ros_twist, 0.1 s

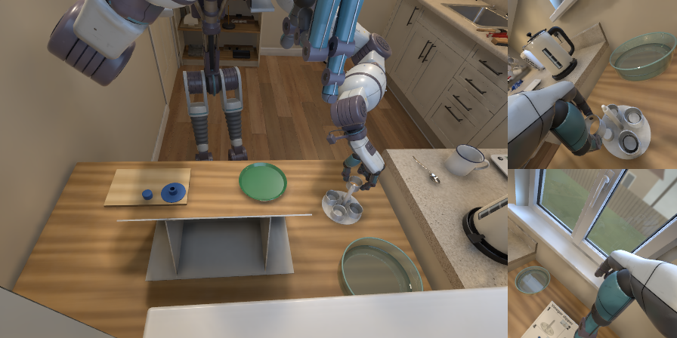R 766 5 601, 0 0 -100, 100 0 0, 83, tips 21 -14 152, 22 125 154, 9 55 93. L 657 353 98, -1 0 -100, -78 -62 0, 23, tips 21 -27 153, 22 -86 155, 9 -55 79. Base. Camera 1060 -165 761, -61 23 -76, 28 96 6

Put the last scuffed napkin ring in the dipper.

right_twist: {linear: {x: 0.000, y: 0.000, z: 0.000}, angular: {x: 0.00, y: 0.00, z: 0.00}}
right_gripper: {position: 0.083}
right_thumb: {thumb_x: 0.000, thumb_y: 0.000, thumb_z: 0.000}
right_index: {index_x: 0.000, index_y: 0.000, index_z: 0.000}
right_middle: {middle_x: 0.000, middle_y: 0.000, middle_z: 0.000}
left_twist: {linear: {x: 0.000, y: 0.000, z: 0.000}, angular: {x: 0.00, y: 0.00, z: 0.00}}
left_gripper: {position: 0.008}
left_thumb: {thumb_x: 0.000, thumb_y: 0.000, thumb_z: 0.000}
left_index: {index_x: 0.000, index_y: 0.000, index_z: 0.000}
left_middle: {middle_x: 0.000, middle_y: 0.000, middle_z: 0.000}
cmd_vel: {linear: {x: 0.000, y: 0.000}, angular: {z: 0.00}}
